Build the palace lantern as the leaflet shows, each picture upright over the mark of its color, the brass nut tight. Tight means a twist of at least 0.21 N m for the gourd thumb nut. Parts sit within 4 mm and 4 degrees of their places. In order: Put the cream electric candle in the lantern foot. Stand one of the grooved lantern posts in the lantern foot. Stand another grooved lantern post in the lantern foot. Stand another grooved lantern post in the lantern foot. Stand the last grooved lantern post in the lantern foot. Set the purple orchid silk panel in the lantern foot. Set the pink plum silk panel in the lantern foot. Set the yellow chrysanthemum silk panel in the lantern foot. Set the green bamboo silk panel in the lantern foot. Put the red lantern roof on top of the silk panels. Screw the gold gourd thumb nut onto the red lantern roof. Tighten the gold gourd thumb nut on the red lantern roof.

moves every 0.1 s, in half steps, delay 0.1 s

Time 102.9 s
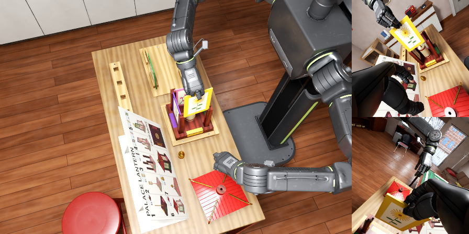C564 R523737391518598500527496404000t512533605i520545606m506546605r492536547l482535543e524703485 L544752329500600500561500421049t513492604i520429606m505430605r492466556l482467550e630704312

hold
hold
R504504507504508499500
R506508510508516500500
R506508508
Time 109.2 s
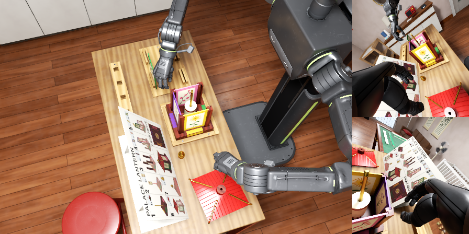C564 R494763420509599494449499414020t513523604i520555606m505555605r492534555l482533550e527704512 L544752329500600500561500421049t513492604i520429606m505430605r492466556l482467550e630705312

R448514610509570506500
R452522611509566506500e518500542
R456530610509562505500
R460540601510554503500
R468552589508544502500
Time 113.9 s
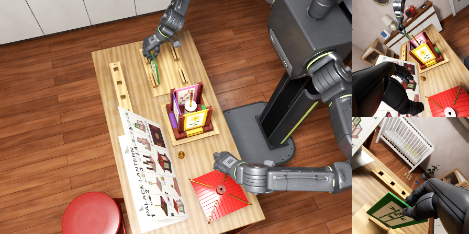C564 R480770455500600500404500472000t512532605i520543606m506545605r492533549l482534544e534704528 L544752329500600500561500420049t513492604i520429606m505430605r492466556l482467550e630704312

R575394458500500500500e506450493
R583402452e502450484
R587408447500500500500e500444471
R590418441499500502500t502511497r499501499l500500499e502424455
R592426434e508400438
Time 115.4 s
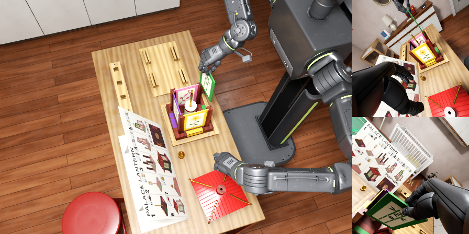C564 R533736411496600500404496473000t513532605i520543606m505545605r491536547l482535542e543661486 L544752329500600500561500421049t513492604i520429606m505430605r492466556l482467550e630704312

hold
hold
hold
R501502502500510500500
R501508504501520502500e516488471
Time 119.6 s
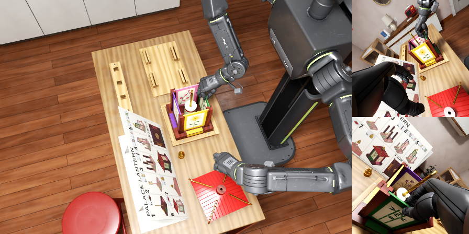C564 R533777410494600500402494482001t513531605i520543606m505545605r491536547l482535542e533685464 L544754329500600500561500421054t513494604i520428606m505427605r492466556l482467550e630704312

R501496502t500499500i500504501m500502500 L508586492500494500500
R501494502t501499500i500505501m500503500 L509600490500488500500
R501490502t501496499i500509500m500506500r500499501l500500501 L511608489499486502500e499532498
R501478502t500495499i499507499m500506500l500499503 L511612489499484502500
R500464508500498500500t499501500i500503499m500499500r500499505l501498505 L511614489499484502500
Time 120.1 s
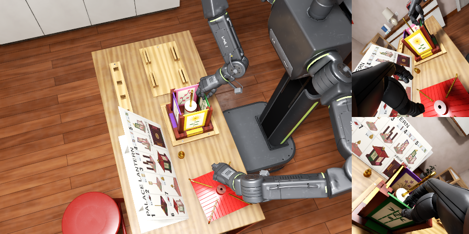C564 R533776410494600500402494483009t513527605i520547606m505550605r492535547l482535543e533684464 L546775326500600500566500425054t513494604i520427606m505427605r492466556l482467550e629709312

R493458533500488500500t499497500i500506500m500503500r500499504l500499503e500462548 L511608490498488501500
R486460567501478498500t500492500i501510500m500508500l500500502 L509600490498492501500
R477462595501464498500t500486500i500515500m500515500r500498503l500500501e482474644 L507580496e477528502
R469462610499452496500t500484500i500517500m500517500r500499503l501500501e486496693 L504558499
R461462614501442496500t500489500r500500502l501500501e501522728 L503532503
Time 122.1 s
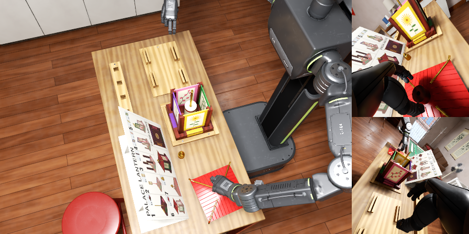C564 R501752480500600499490499400050t513508605i520571606m505571605r492534556l482533550e556703553 L547801323500600500571500430054t513494604i520427606m505427605r492466556l482467550e624717312

R502500501
hold
L502510501
L502526501t500499500m500501500
L502536501t500495500i500504500m500505500
L502536501
L502526501t500495500i500504500m500505500
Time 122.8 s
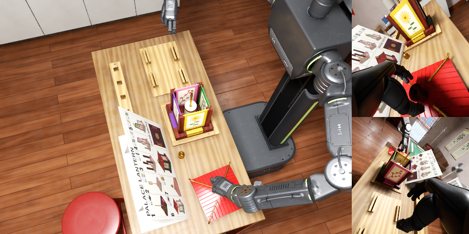C564 R501752480500600500490500400050t513508605i520571606m505571605r492534556l482533550e556703552 L547804323500600500571500430051t513493604i520428606m505429605r492466556l482467550e622718313

Lt500496500i500504500m500505500
Lt500496500i500505500m500505500
Lt500496500i500505500m500505500
Lt500496500i500505500m500505500
Lt500496500i500506500m500505500
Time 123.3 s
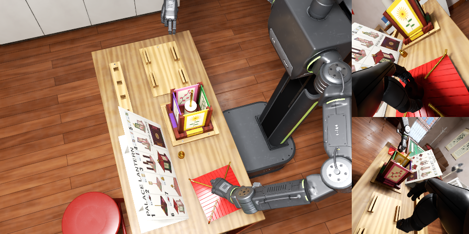C564 R501752480500600500490500400050t513508605i520571606m505571605r492534556l482533550e556703552 L548808323500600500571500430037t513486605i520436606m505437605r492466556l482467550e621720313

Lt500496500i500506500m500505500
Lt500501500i500506500m500500499
Lt500492499i500504499m500504499r500500499l500500499
Lt501480495i499508498m499509497r500500498l500500498
L502498499t503469490i498513496m499514495r500500497
Li498514496l501500498
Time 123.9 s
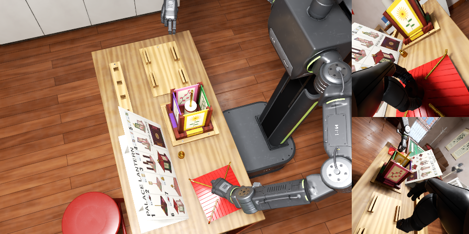C564 R501752480500600500490500400050t513508605i520571606m505571605r492534556l482533550e556703552 L548808323500600500571500430029t513483604i520441606m505441605r492466555l482467549e621720313

Lt503470489i498516495m500515494r500500498l501500498
Lr500500498
Lr500500498l500500498
hold
L501494502r500500498l500500498
L499482502
L497466510r500500498l500499498
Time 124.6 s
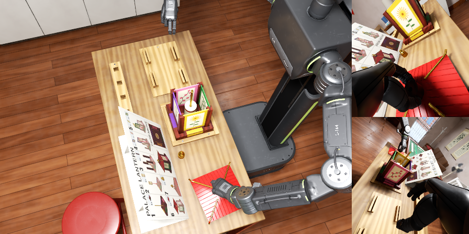C564 R501752480500600500490500400050t513508605i520571606m505571605r492534556l482533550e556703552 L547808323500600500571500430028t513482604i520441606m505441605r492467550l482467545e621720313

L490446530
L482426551500502500500
L478410567r500499499l500499499
L474402574
Re497500497 L474398576502504501500e494466500
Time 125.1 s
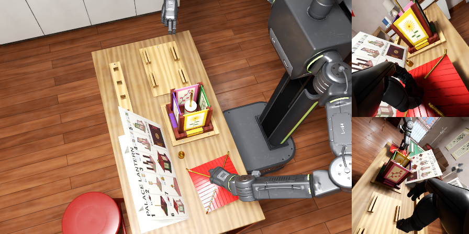C564 R501752480500600500490500400050t513508605i520571606m505571605r492534556l482533550e556703552 L544793332500600499571500429028t513482604i520441606m505441605r492466548l482466543e624715312

L475396578
L475396578500504500500r499499499l500499500
L477398579500504500500
L477400579500506500500
L476400581e461460508
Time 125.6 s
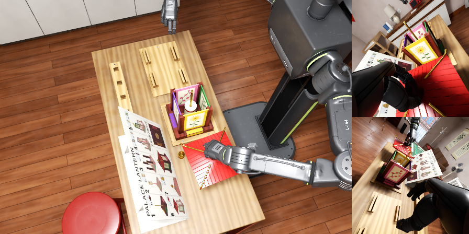C564 R501752480500600500490500400050t513508605i520571606m505571605r492534556l482533550e556703552 L538771349499600499569500427028t513482604i520441606m505441605r491465547l482465543e622708312

L474402582502504501500e456454511
L473406586502504499500e446450517
L473412592502506499500e440448521
L472416596
L471424600500504500500
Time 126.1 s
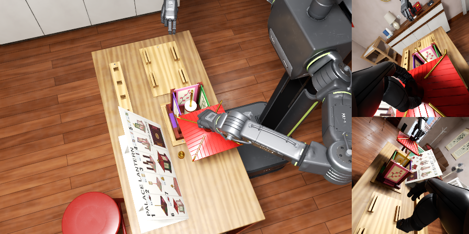C564 R501752480500600500490500400050t513508605i520571606m505571605r492534556l482533550e556703552 L531750369500600500566500425028t513482604i520441606m505441605r491465547l482465543e612698315

L470434606499504502500
L468446612
L467462615502504501500e417452556
L466482613e417458563
L471498602
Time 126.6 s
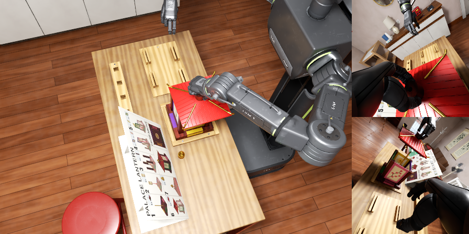C564 R501752480500600500490500400050t513508605i520571606m505571605r492534556l482533550e556703552 L524738393501600500564499423028t513482604i520441606m505441605r491465547l482465543e595686325

L478514575
L488522544
L497518518
hold
hold
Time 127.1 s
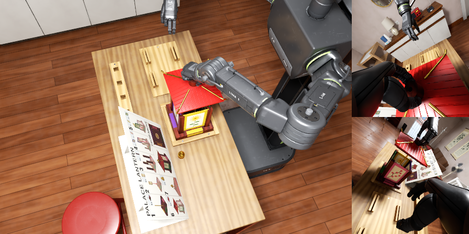C564 R501752480500600500490500400050t513508605i520571606m505571605r492534556l482533550e556703553 L519741407501600500564500423028t513482604i520441606m505441605r491465547l482465543e583683334

hold
hold
L501504498499502502500
L499510498501502502500
L501512498501502502500
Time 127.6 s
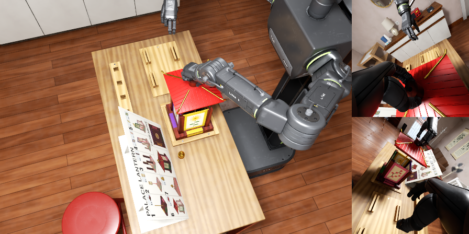C564 R501752480500600500490500400050t513508605i520571606m505571605r492534556l482533550e556703553 L519742407500600500563500422028t513482604i520441606m505441605r491465547l482465543e583683334

L502510499
L502514499
L502518499
L502524499
L504526499
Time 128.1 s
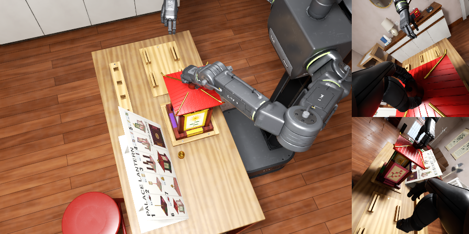C564 R501752480500600500490500400050t513508605i520571606m505571605r492534556l482533550e556703553 L519745406499600501563501422028t513482604i520441606m505441605r491465547l482465543e582685334

L504520499
hold
hold
hold
L504508499e497496505
L504520499
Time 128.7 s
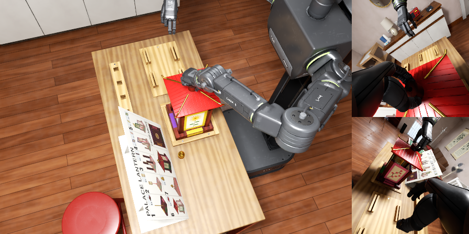C564 R501752480500600500490500400050t513508605i520571606m505571605r492534556l482533550e556703553 L519749406499600501563501422028t513482604i520441606m505441605r491465547l482465543e581687334

L504532499
L504538499498500499500
L504544499
L502546499
L502542501
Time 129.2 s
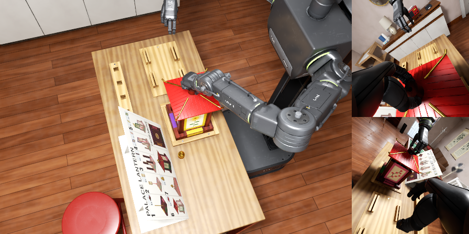C564 R501752480500600500490500400050t513508605i520571606m505571605r492534556l482533550e556703553 L519756406500600500563500422028t513482604i520441606m505441605r491465547l482465543e580688335

L502530499
L504516499
L504506499t502471490i498517495m500515495r500499499
hold
hold
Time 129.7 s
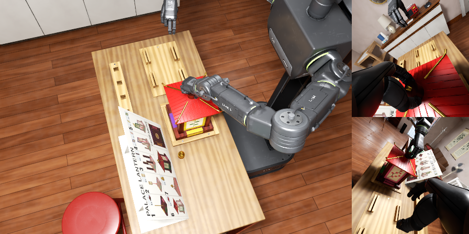C564 R501752480500600500490500400050t513508605i520571606m505571605r492534556l482533550e556703553 L519763406499600500563500422028t513482604i520441606m505441605r491465547l482465543e578691335

Lt501484496i499509498m500508498
Lt500499500i499500500m499500500r500501500
L502498499t500501500i500499500m500499500
L502496499t500501500i500498500m500498500
L502494499t500501500i500498500m500498500
L502490499t500502500i500497500m500498500
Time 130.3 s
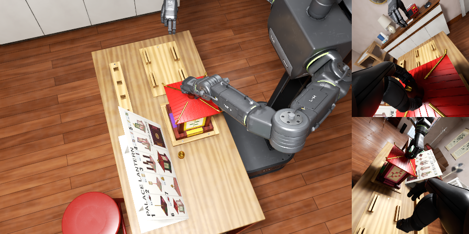C564 R501752480500600500490500400050t513508605i520571606m505571605r492534556l482533550e556703553 L519763406500600500563500422033t513484605i520439606m505439606r491465547l482465543e578691335

L504476499t500507499i500493499m500492499r500500501l500502502
L502462494500498500500t500502500i500498500m500497500r500501505l500501503e509484498
L491456471502494501500t500503500i500496500m500496500l500501504e520486489
L479460439502486501500
L475478406500478500500t500501500r500500502
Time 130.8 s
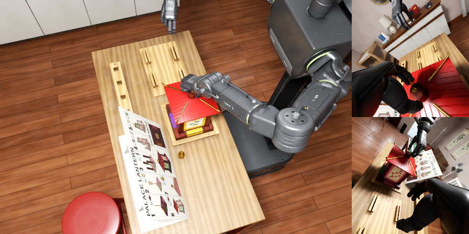C564 R501752480500600500490500400050t513508605i520571606m505571605r492534556l482533550e556703553 L518757405499600500564500423042t513489604i520434606m505434606r492466551l481466546e580689334

L481500387500470500500r500500502l500500501
L489524379500464500500l500500501
L498544384500462500500r500500502l500500501
L502564393498458499500e538538467
L503582405498456499500r500500502l501500501e529556470
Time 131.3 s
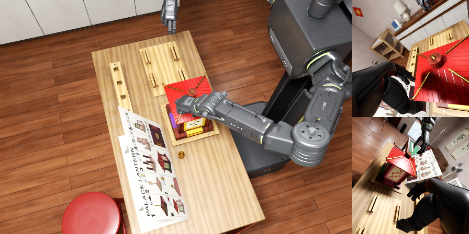C564 R501752480500600500490500400050t513508605i520571606m505571605r492534556l482533550e556703553 L514758381499600501580501439045t513489604i520432606m505432606r492466554l481466548e591692325

L498596423498456499500l501501502e514564479
L494608438500458500500e496558493
L488618460500460500500e478558504
L485622477499462502500
L483618493498466501500
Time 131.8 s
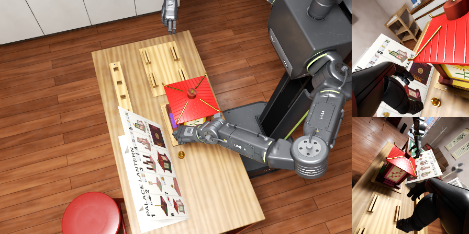C564 R501752480500600500490500400050t513508605i520571606m505571605r492534556l482533550e556703553 L513780364501600501595500469045t513489604i520432606m505432606r492466556l482467550e593705321

L485610500498472501500
L491592504499482502500
L497570503
L501540504499496502500
hold
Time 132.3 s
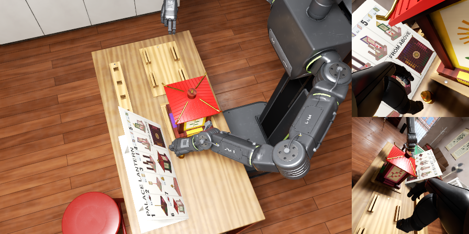C564 R501752480500600500490500400050t513508605i520571606m505571605r492534556l482533550e556703553 L510803363501600500599500487045t513489604i520432606m505432606r492466556l482467550e587720325

hold
hold
L502500501
L502502501
L502516501
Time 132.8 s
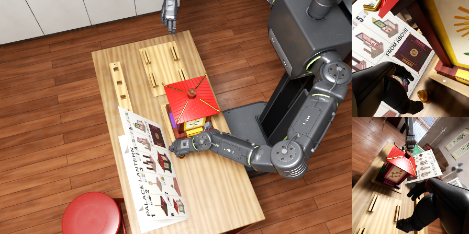C564 R501752480500600500490500400050t513508605i520571606m505571605r492534556l482533550e556703553 L510806363500600500599500488045t513489604i520432606m505432606r492466556l482467550e587722325

L502532501
L502550501
L502556501t500497500i500503500m500503500e487534517
L502552499t500495500i500505500m500505500
L502540499t500495500i500505500m500505500
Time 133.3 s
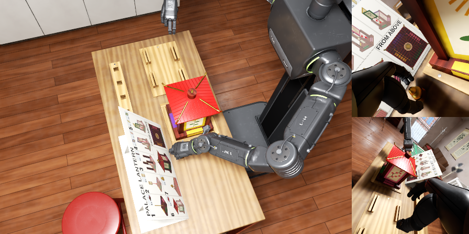C564 R501752480500600500490500400050t513508605i520571606m505571605r492534556l482533550e556703553 L510815363500600500599500488042t513488604i520433606m505434606r492466556l482467550e586727327

L504524499t500496500i500506500m500505500
Lt500496500i500506500m500505500
Lt500496500i500506500m500505500
Lt500496500i500506500m500506500
Lt500496500i500506500m500506500
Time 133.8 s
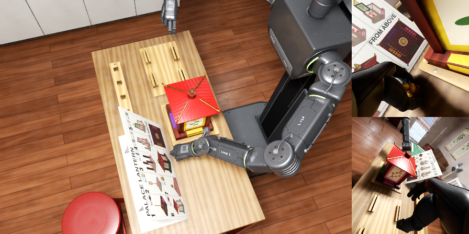C564 R501752480500600500490500400050t513508605i520571606m505571605r492534556l482533550e556703553 L510819363500600500599500488027t513482605i520442606m505441606r492466556l482467550e585731329

Lt500499499i500502499m500501499
Lt501488497i499506498m500505497r500500499l500500499
L502496499t502476492i498510496m500510495r500500497l500500498
L502484501t503470489i498514495m500513494l501500498
L502468499l501500498
L504444493500496500500t502472490i498514495m499514494r500500498l501500498
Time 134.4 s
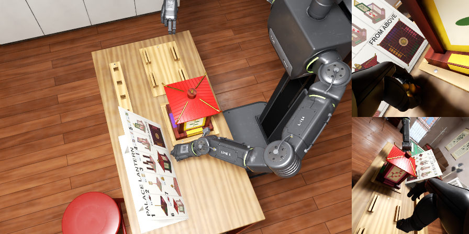C564 R501752480500600500490500400050t513508605i520571606m505571605r492534556l482533550e556703553 L510818363500600500599500488022t513479604i520445605m505444605r492466553l482467549e585730328

L508422486500490500500r500500498
L512400485502482501500r500500498l500500498e524442473
L518386488500472500500
L521382499500464500500r500500498l500500498
L522382512500460500500
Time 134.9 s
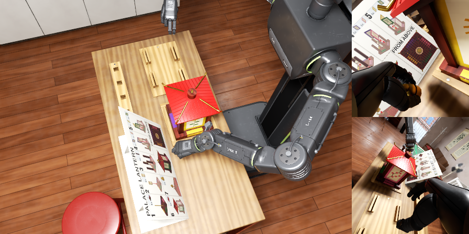C564 R501752480501600500490500400050t513508605i520571606m505571605r492534556l482533550e556703553 L511801361499600500600501498022t513479604i519445605m504444605r492467551l482467546e590720323

L520390524501458498500e501454496
L520398534501458498500r500499498l500499499
L519406544501458498500
L519412553500458500500e460454526
L517416560500456500500e446436539
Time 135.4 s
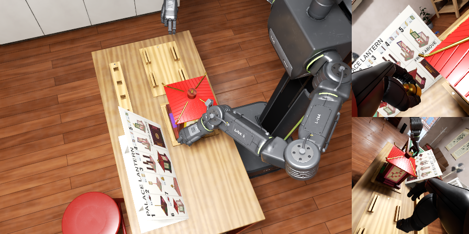C564 R501752480501600500490500400050t513508605i520571606m505571605r492534556l482533550e556703553 L516777366500600500595500530022t513479604i519445605m504444605r492466548l482466544e591711322

L515420566498456499500e436418555
L513426574499456498500r500499499l500499499e431402573
L513430582499458498500e430382597
L511434592501458498500e436368622
L510438600500458500500e446370641
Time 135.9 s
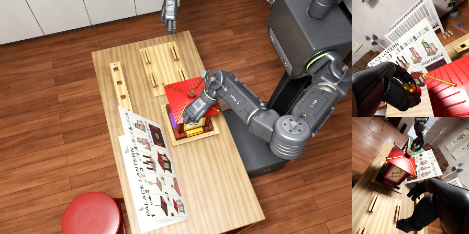C564 R501752480501600500490500400050t513508605i520571606m505571605r492534556l482533550e556703553 L518760382500600500580500559022t513479604i519445605m504444605r492465547l482465543e578692335

L507450603500462500500e458390650
L506466601498468499500e468414649
L502488577498478499500e480446621
L501506550500488500500e487470588
L501510521e494488546
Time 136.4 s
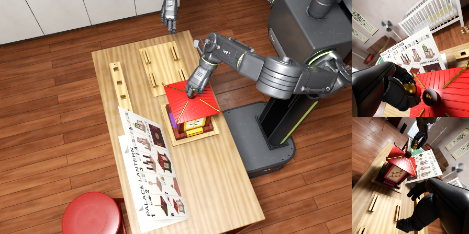C564 R501752480501600500490500400050t513508605i520571606m505571605r492534556l482533550e556703552 L519750404500600499562501579022t513479604i519445605m504444605r492465547l482465543e569669366

L502506507502498501500
hold
hold
Lt501473490m500514495r499499500
hold
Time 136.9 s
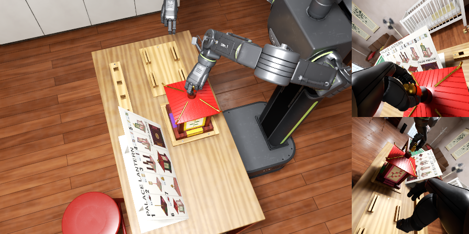C564 R501752480500600500490500400050t513508605i520571606m505571605r492534556l482533550e556703552 L519752407500600500559500580022t513479604i519445605m504444605r492465547l482465543e568668371

L501504498499500498500
L497512497
L497514497
L501514498501500498500
L502510499
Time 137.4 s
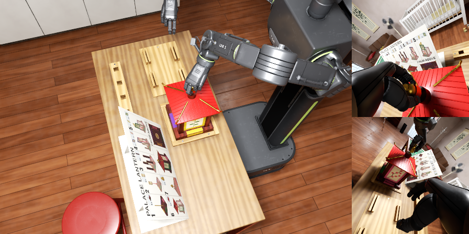C564 R501752480500600500490500400050t513508605i520571606m505571605r492534556l482533550e556703552 L518754407501600499559500580022t512479604i519445605m504443605r491464547l482465543e567669372

L504510499
L504508499
L502506499500504500500
L502502499500522500500
L504500499500546500500
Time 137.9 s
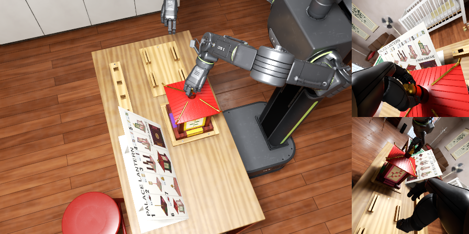C564 R501752480500600500490500400050t513508605i520571606m505571605r492534556l482533550e556703553 L518756407502600500560499580022t512479604i519445605m504443605r491464547l482465543e566670372

L504500501500580500500
L504500501502606501500e529514408
L504500501502622501500
L506500500502626501500
L506500502500626500500e541536401
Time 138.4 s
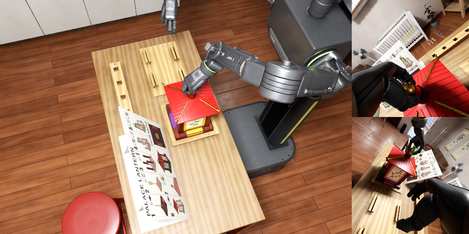C564 R501752480500600500490500400050t513508605i520571606m505571605r492534556l482533550e556703552 L519756407502600499595499530022t512479604i519445605m504443605r491464547l482465543e571672358

L506500502500624500500e537550408
L506500500502616501500
L504500499502608501500e518548449
L504500499502602501500
L504500499502602501500
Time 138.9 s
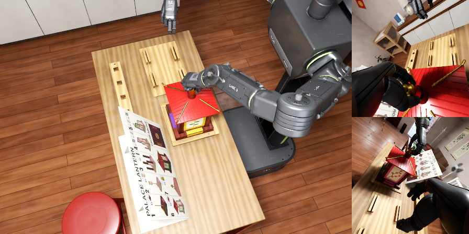C564 R501752480500600500490500400050t513508605i520571606m505571605r492534556l482533550e556703553 L519756407500600497581498441022t511479604i519446605m504444605r491464547l482465543e579680340

L504500499504604499500
L504500499503612497500
L504500499503620497500e452586524
L504500499502626499500
L504500499503624497500t501478493i499510497m501511496e436534568
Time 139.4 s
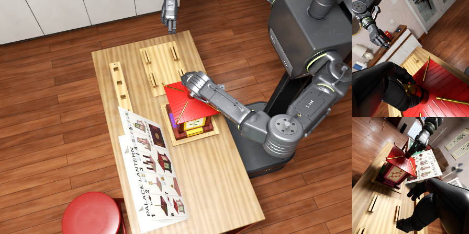C564 R501752480500600500490500400050t513508605i520571606m505571605r492534556l482533550e556703553 L520756407498600497510498400022t512479604i519446605m504444605r491464547l482465543e575700335

L504500501503602497500t500492498i500503499m500504499e444502570
L504500501501574498500t500501500i500499500m500499500e459480559
L504500501501542498500i500499500m499498500
Lt499501500i499498500m500497500
Lt499501500i500498500m500497500
